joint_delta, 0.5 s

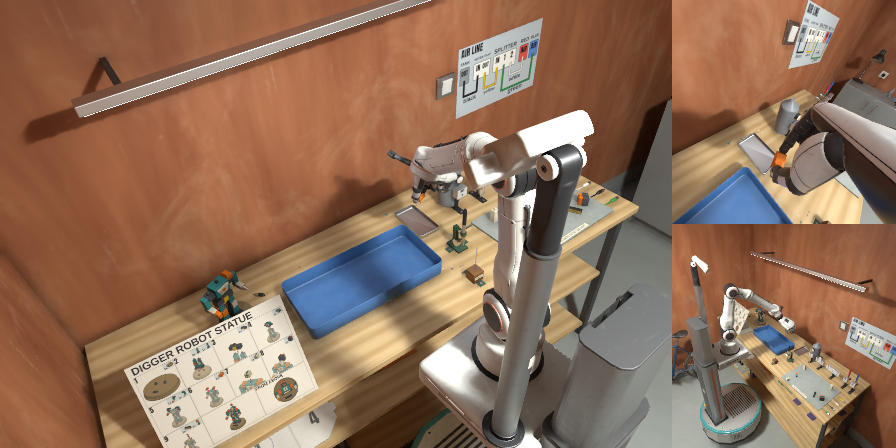R joints 16 3 123 -60 32 95, 599 -211 249, 30 9 -95, 32 -95 1, 13, tips 22 43 176, 22 90 178, 9 64 90, -14 61 79, -32 60 72. Torso joints 557. Base. Camera -339 650 1251, 66 -37 -65, -58 -81 -12

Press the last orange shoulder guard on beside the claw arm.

R369473501607473363487t501507498i501494499m500500500r500500500l501500500
